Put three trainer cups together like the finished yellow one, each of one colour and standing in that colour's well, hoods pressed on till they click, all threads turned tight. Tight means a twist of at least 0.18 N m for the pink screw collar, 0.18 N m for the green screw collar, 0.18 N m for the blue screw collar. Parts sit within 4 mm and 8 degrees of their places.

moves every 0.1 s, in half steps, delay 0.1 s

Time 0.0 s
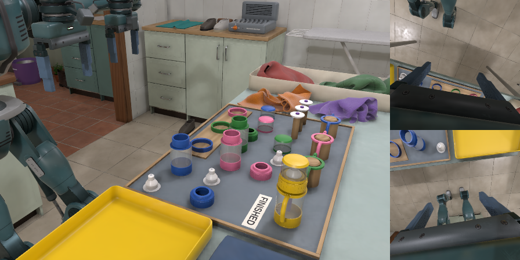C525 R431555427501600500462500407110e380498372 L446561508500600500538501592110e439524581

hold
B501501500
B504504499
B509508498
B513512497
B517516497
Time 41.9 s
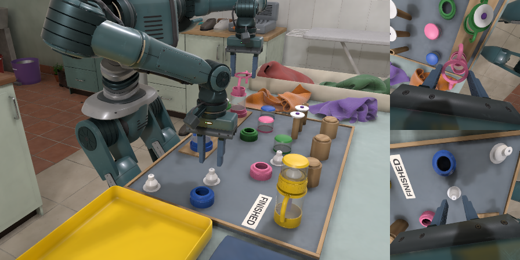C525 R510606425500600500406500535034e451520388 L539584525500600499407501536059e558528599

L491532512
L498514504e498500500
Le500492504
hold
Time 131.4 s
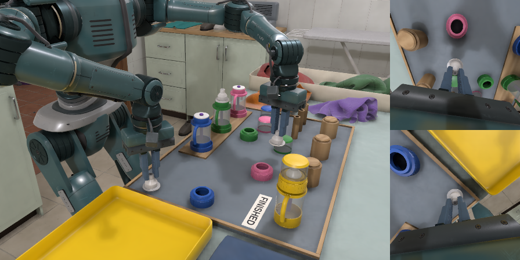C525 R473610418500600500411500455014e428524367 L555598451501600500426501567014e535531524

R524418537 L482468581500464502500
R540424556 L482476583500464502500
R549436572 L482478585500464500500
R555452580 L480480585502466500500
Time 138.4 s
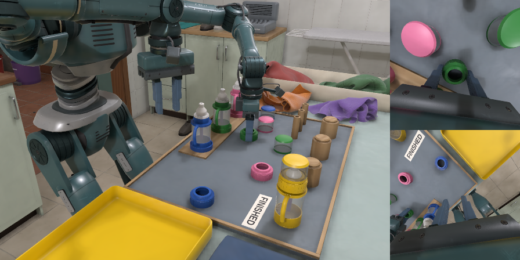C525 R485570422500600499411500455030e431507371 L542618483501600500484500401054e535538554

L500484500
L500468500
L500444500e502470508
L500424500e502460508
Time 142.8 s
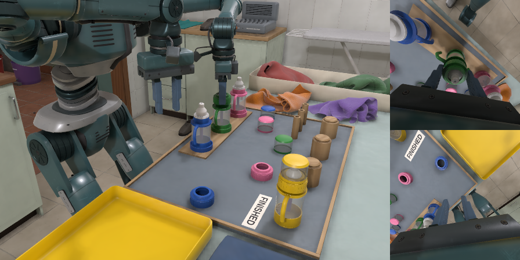C525 R484570422500600500411500455030e431507371 L521593496501600499527501596054e531523570

L498514502502604500514e502500498
L498512502502566500500
L502506500500524500500
hold
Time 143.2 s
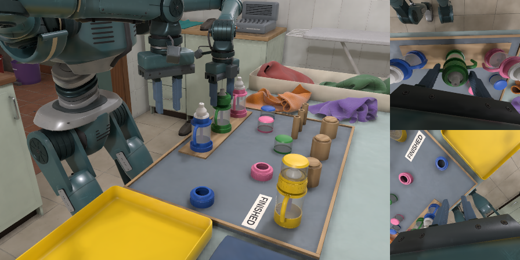C525 R485570422500600499411500455030e431506371 L521595497500600500570500571068e531524570

hold
L500494500500490500500
L500492500500474500500
L500494500500440500500
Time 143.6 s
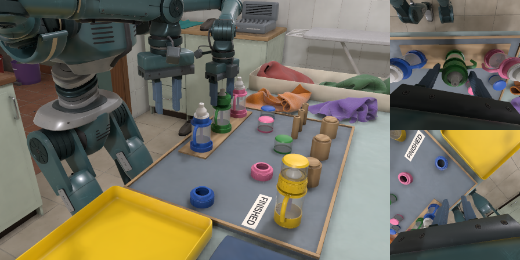C525 R485570422500600499411500455030e431506371 L521594497500600500563500577068e531523570

L500498500500410500500
L500500500500398500500e500498502
L500502500500396500500
L500500500500396500500
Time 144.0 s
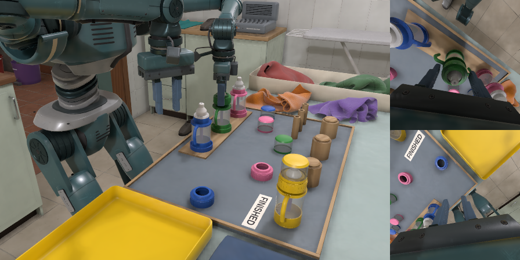C525 R485570422500600500411500455030e431507371 L521594497500600500496500600068e531524570

L500500500500396500500
L500500500500394500500e500500500
L500500500500394500500
L500500500498396500500
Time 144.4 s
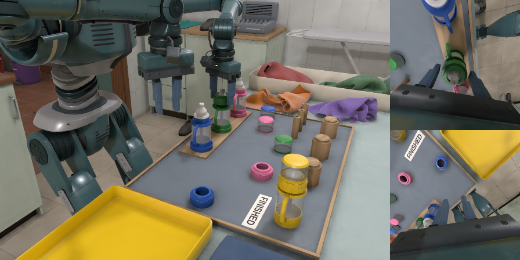C525 R485570422500600500411500455030e431507371 L521593497500600500426500567068e531524570

L500500500498396500500
L500502500500396500500e500502496
L500500500500394500500
L500500500500396500500
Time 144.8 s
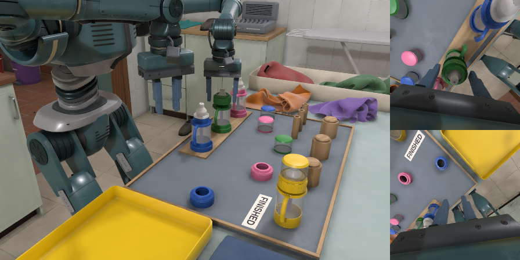C525 R485570422500600500411500455030e431507371 L521593497500600500400500495068e531525571

L500500500500396500500e500502496
L500500500500396500500
L500500500500396500500
L500500500500396500500e500500500
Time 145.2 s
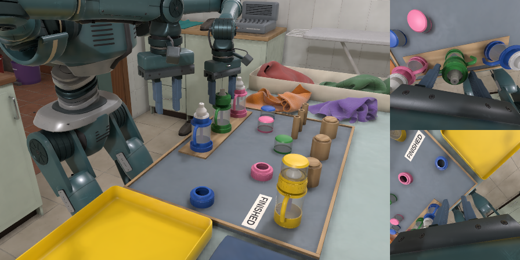C525 R485570422500600500411500455030e431507371 L521593497500600500433500426068e531526571

L500500500500394500500
L500500500500396500500
L500502500500396500500
L500500500500394500500e502502498
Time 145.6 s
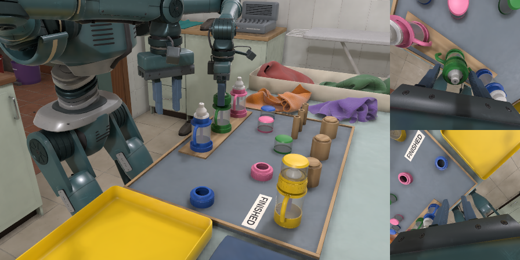C525 R485570422500600499411500455030e431507371 L521594497500600500506500400068e531527571

L500500500500396500500
L500500500500396500500
L500502500500402500500e502500500
L500500500500440500500
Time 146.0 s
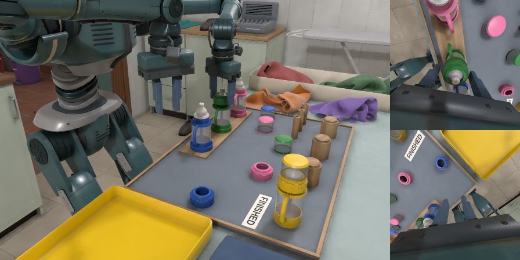C525 R485570422500600499411500455030e431507371 L521594497500600500574500433068e531527571

L500500500500478500500
L500500500
L500500500500500500476
hold
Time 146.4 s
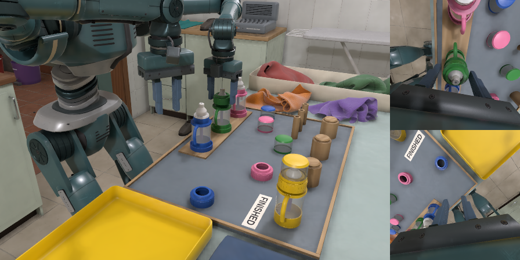C525 R485570422500600499411500455030e431507371 L521594497500600500580500440068e531527571

hold
hold
hold
hold
